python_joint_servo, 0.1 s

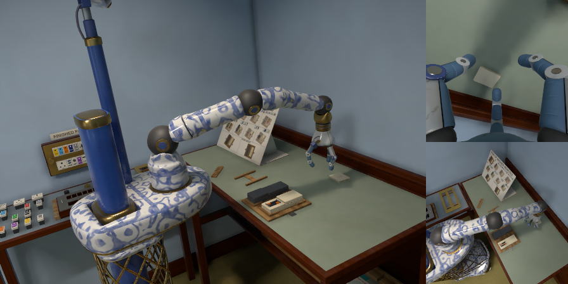R joints 27 70 27 44 -26 71 -85, 666 -197 102, -1 0 -100, 22 98 0, 75, tips 0 -46 147, 39 23 147, -40 22 146. Torso joints 584. Base. Camera -424 -1153 760, 48 81 -34, 83 -55 -13
arm.servo_j([0.479, 1.214, 0.464, 0.773, -0.462, 1.236, -1.491])
arm.gripper.move(0.075)
arm.move_thumb(0.000, -0.046, 0.147)
arm.move_index(0.039, 0.023, 0.147)
arm.move_middle(-0.040, 0.022, 0.146)
torso.move(0.584)
base.move(0.000, 0.000, 0.000)

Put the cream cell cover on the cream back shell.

arm.servo_j([0.476, 1.220, 0.464, 0.763, -0.463, 1.239, -1.491])
arm.move_thumb(0.000, -0.046, 0.146)
base.move(0.003, 0.000, 0.000)
